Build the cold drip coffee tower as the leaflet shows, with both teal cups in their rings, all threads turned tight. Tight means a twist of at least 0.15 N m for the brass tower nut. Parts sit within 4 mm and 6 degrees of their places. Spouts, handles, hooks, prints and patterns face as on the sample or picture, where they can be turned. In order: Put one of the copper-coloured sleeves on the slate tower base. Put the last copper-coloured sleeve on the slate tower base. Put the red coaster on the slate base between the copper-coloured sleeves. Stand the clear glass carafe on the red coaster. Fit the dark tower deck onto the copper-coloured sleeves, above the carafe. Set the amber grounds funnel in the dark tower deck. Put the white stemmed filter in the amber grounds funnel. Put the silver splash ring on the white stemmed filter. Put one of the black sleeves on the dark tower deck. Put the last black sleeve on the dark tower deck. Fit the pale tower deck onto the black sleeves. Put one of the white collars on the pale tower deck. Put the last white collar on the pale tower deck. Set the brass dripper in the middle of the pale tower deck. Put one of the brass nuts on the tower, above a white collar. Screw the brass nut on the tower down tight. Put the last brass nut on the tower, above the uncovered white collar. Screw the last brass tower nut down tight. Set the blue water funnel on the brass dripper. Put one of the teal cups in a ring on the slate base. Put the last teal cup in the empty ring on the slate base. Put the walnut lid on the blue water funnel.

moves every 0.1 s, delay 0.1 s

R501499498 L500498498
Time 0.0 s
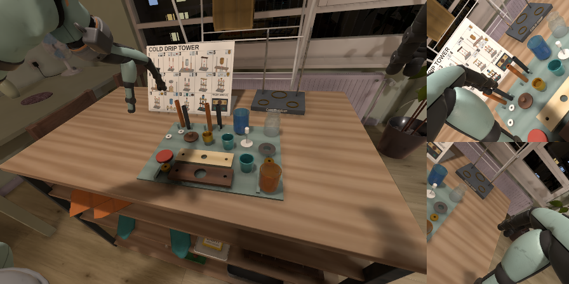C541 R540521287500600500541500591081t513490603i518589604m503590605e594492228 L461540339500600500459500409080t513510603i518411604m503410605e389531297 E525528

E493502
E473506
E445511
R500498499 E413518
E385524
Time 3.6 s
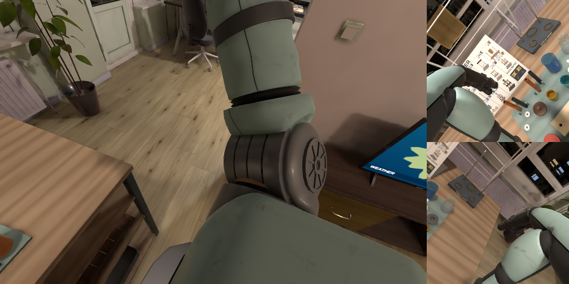C549 R431520285500600500411500546081t513490603i518589604m503590605e500490330 L374539209500600500589500454080t513510603i518411604m503410605e415530136 E437546

R501479501e503480497 L501479501e502480501
R501480501e503480497 L501479501e502480501
R502481500e502480497 L502480501e502481501
R502479500e502480497 L502479500e501481501
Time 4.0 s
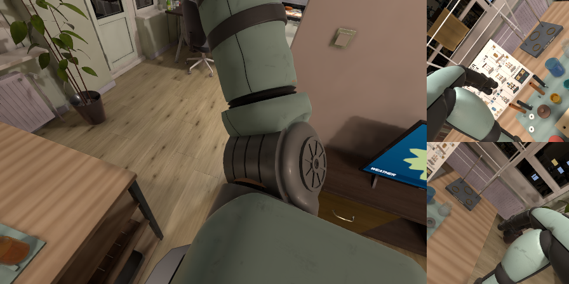C548 R426521287500600500411500546081t513490603i518589604m503590605e498491330 L370540211500600500589500454080t513510603i518411604m503410605e412530138 E437546

R501479501e502480498 L501479500e501480501
R501479501e502479498 L501479501e502479501
R501479501e502479497 L501478501e502478501
R501480501e502480498 L501479501e501480501
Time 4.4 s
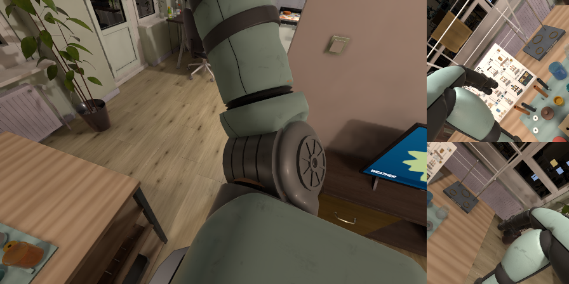C547 R422522289500600500411500546081t513490603i518589604m503590605e496491331 L366541213500600500589500454080t513510603i518411604m503410605e409531140 E437546

R501479501e501480498 L501479501e501480501
R501478501e501479498 L501478501e501479501
R501479501e501479498 L501479501e501479501
R502480501e501480498 L502479501e501479500
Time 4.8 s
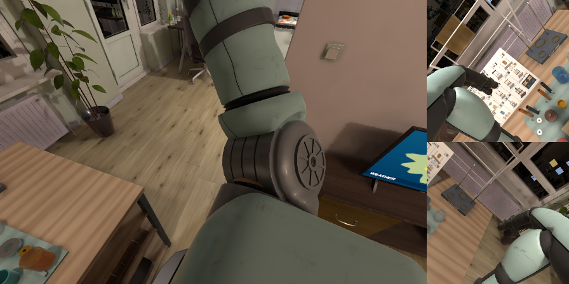C547 R420522290500600500411500546081t513490603i518589604m503590605e494490331 L363542215500600500589500454080t513510603i518411604m503410605e408529141 E437546

R502480501e501480498 L502479501e501479501
R501480501e500480498 L501480501e501480501
R501480501500500500500e500480499 L501480501500500500500e501480500
R501482501e500480500 L501481500e501480500
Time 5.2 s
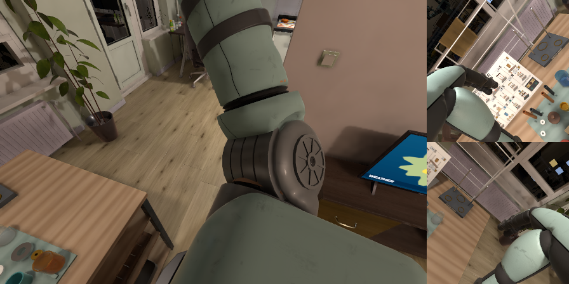C546 R417523292500600500411500546081t513490603i518589604m503590605e493491332 L361542216500600500589500454080t513510603i518411604m503410605e406531143 E437546

R501485500e499481501 L501485500e502480498
R502490500e499487501 L502490500e501486499
R502494501e500494500 L502493501e500493500
hold
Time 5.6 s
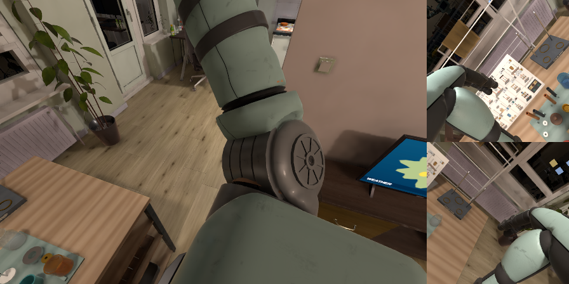C546 R416526292500600500411500546081t513490603i518589604m503590605e491492332 L360545216500600500589500454080t513510603i518411604m503410605e406531142 E437546

hold
hold
hold
hold
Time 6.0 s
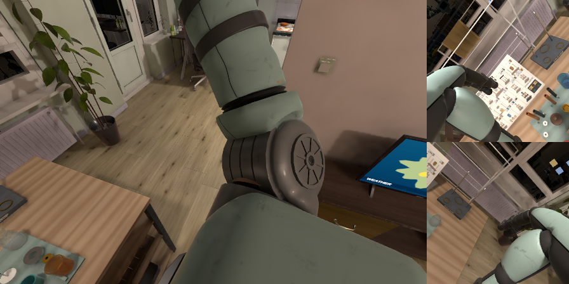C546 R416525292500600500411500546081t513490603i518589604m503590605e492492332 L360545217500600500589500454080t513510603i518411604m503410605e406531143 E437546

B500500501
L502498500 B500499505
B500497511
B500494518
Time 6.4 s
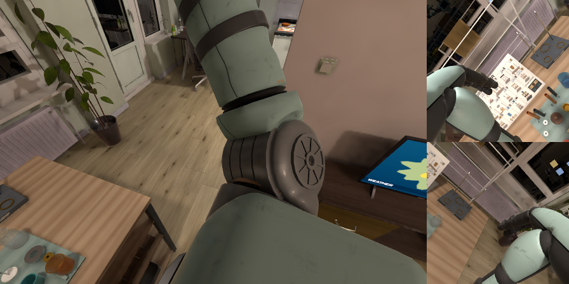C546 R416525292500600500411500546081t513490603i518589604m503590605e492492332 L360545217500600500589500454080t513510603i518411604m503410605e406531143 E437546

B500493524
B500491530
B500490536
B501488542
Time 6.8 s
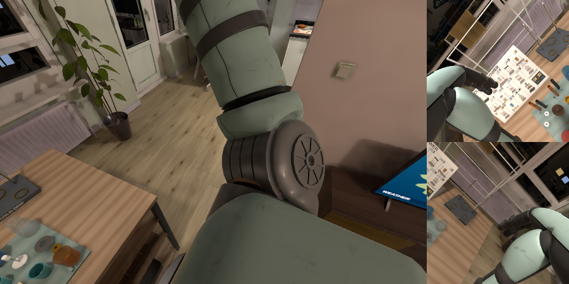C546 R416525293500600500411500546081t513490603i518589604m503590605e493492332 L360545217500600500589500454080t513510603i518411604m503410605e404531144 E437546

B501486547
B500485552
B500484557
B501482562
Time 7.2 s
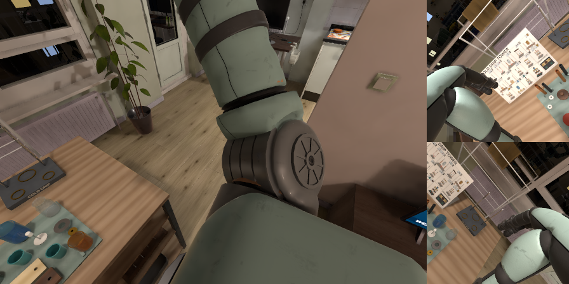C546 R416525292500600500411500546081t513490603i518589604m503590605e494492332 L360545217500600500589500454080t513510603i518411604m503410605e404531144 E437546

B502481566
B501480569
B501479573
B501478576
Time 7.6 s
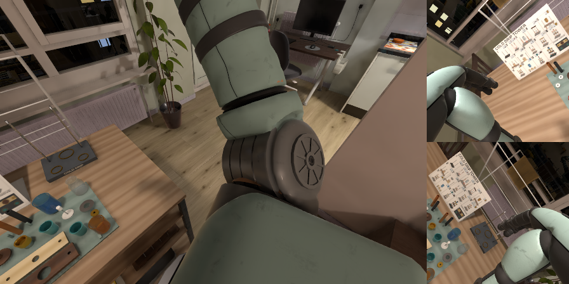C546 R416525293500600500411500546081t513490603i518589604m503590605e494492332 L359545217500600500589500454080t513510603i518411604m503410605e403531144 E437546

B502477578
B502477580
B502477582
B502476584
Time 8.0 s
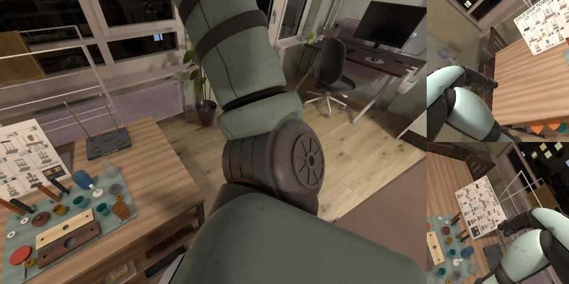C546 R416525292500600500411500546081t513490603i518589604m503590605e494492331 L359545217500600500589500454080t513510603i518411604m503410605e402531145 E437546

B502476584
B501476584
B501476583
B502476583
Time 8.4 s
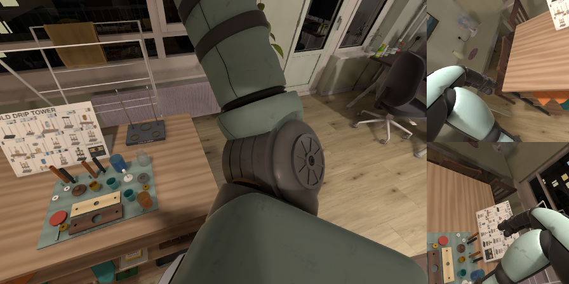C546 R416525292500600500411500546081t513490603i518589604m503590605e494492331 L359545217500600500589500454080t513510603i518411604m503410605e402531145 E437546

B502477582
B501477580
B501477577
B502478575
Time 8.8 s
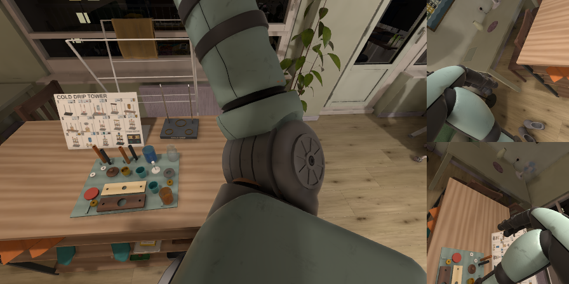C546 R416525292500600500411500546081t513490603i518589604m503590605e494492331 L359545217500600500589500454080t513510603i518411604m503410605e402531144 E437546

B502480572
B501481568
B501481564
B501482560
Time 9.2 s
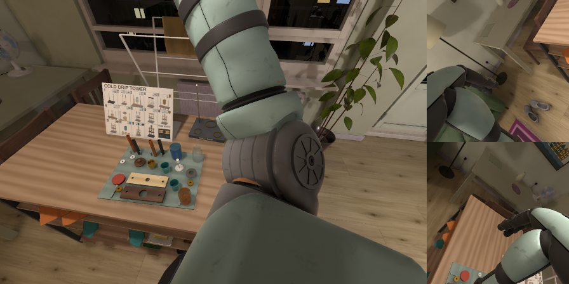C546 R416525292500600500411500546081t513490603i518589604m503590605e493492331 L359545217500600500589500454080t513510603i518411604m503410605e403531144 E437546

B501484556
B501486551
B500487545
B500489539
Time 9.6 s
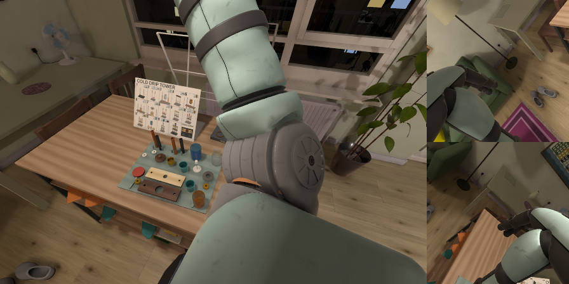C546 R416525292500600500411500546081t513490603i518589604m503590605e493492331 L359545217500600500589500454080t513510603i518411604m503410605e404531143 E437546

B500490534
B500492528
B500494522
B500496516
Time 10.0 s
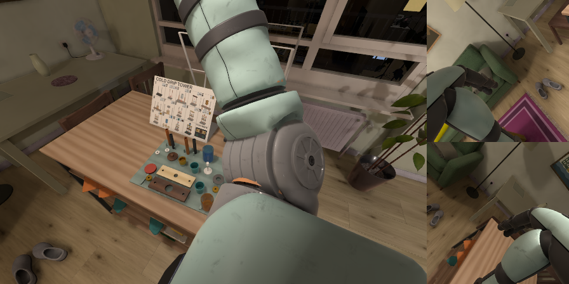C546 R416525292500600500411500546081t513490603i518589604m503590605e492492332 L359545217500600500589500454080t513510603i518411604m503410605e405531143 E437546

B500497510
hold
hold
hold
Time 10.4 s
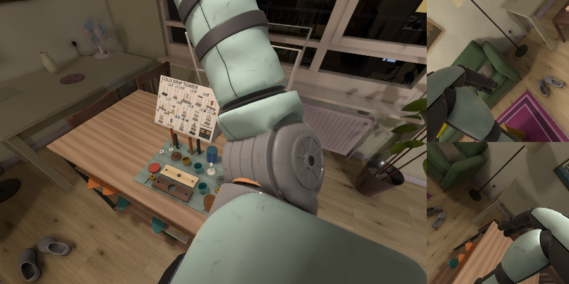C546 R416525292500600500411500546081t513490603i518589604m503590605e492492332 L359545217500600500589500454080t513510603i518411604m503410605e406531142 E437546

Rm500499500
Ri498500500m500484499
Ri496500500m500463488
Ri496500500m501453468
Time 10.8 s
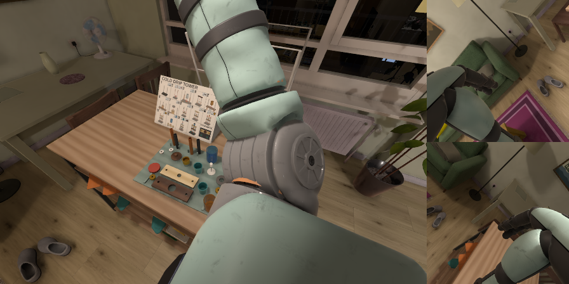C546 R416525292500600500411500546081t513490603i517589604m503585605e492492332 L360545217500600500589500454080t513510603i518411604m503410605e406531143 E437546

Ri497500500m502465463
Rm501485474
hold
Rm500499495
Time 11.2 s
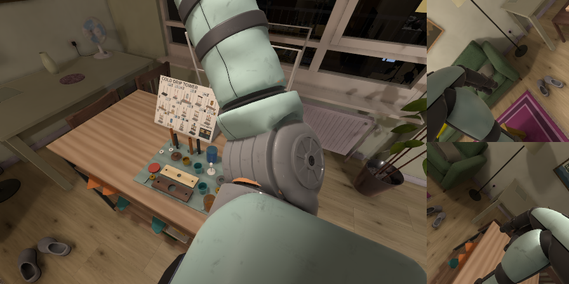C546 R416525292500600500411500546061t513490603i513589604m505537569e492492332 L359545217500600500589500454080t513510603i518411604m503410605e406531143 E437546

Rm500500496
R502499500499500500500
R502502497496500500500
R501506493491500499500
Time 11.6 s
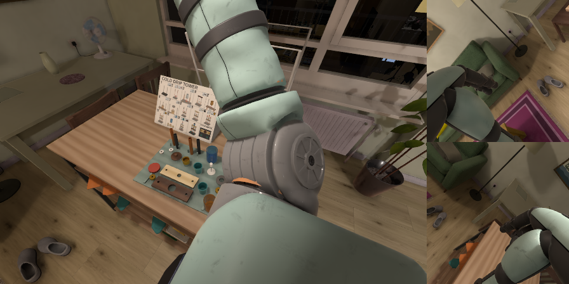C546 R416525292500600499411501546061t513489603i513589604m505537563e492492332 L360545217500600500589500454080t513510603i518411604m503410605e406531143 E437546

R501510489485501497500
R501512484478502496500e493514511
R502513479472504495500e493518514
R504511475465506493500e492524518
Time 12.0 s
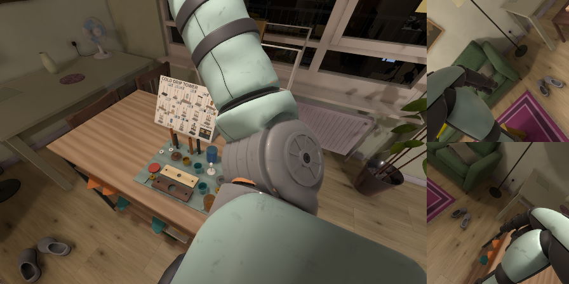C546 R416530285504596472413517546061t513489603i513589604m505537563e489497336 L359545217500600500589500454080t513510603i518411604m503410605e406531143 E437546

R505506472459508490500e492530521
R506499473453511486500e493535523
R506490477447514482500e495541525
R504478485443517477500e498545526
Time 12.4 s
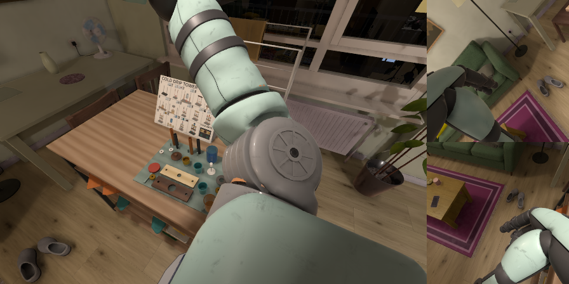C546 R417531271509559420426558534061t513489603i513589604m505537563e486509344 L360545216500600500589500454080t513510603i518411604m503410605e406531143 E437546

R501468498439520471500e503549526
R496462514435521465500
R490460535432521460500
R485462558430519456500
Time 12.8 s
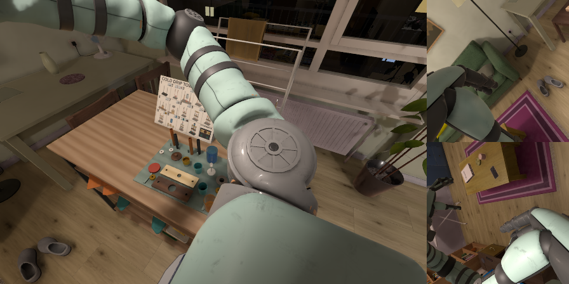C546 R415514272486470406465591476061t513489603i513589604m505537563e488529355 L360545216500600500589500454080t513510603i518411604m503410605e406531142 E437546

R481472579429518454500
R481488597427516454500
R485506610426514456500e536554510
R493526616425513459500e539553505
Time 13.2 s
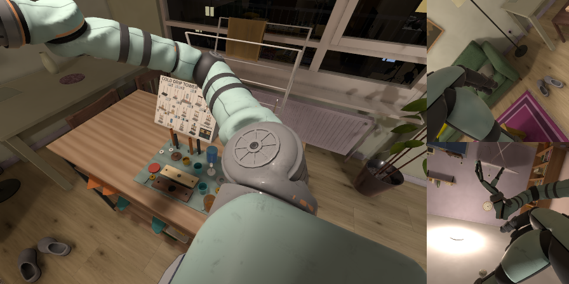C546 R405504311429433479497532405061t513489603i513589604m505537563e499550363 L360545216500600500589500454080t513510603i518411604m503410605e406531142 E437546

R503544616425512462500
R515558609425511466500
R527569597427512470500
R538574583429513474500
